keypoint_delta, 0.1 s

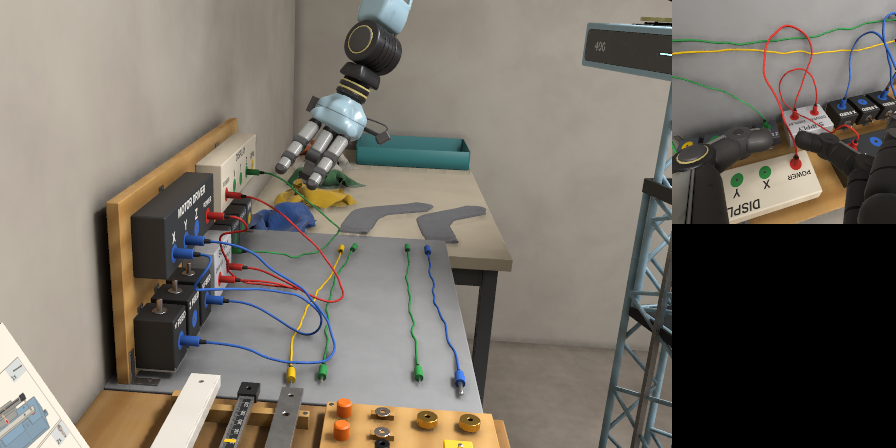R -39 326 1288, -40 90 -17, -18 -26 -95, 24, tips 0 -25 158, 30 123 159, 0 23 161, -30 124 158. Base. Camera 529, 1 30 95, 100 -4 0

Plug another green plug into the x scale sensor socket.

R552506502499499520493506530t500500500i500502499m500500500r500500500 B500500500
